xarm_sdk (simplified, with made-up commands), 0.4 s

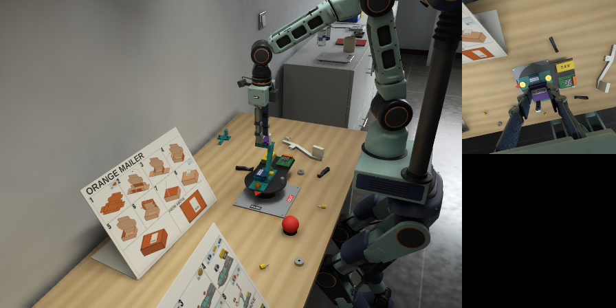R 416 159 234, 0 0 -100, 1 -100 0, 39. Base. Camera -34 1288 865, 39 -77 -50, -90 -43 -4
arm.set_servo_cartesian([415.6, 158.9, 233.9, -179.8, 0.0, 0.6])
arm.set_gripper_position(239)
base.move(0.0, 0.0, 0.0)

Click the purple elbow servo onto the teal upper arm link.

arm.set_servo_cartesian([416.3, 158.0, 220.8, -180.2, -0.1, 0.5])
arm.set_gripper_position(0)
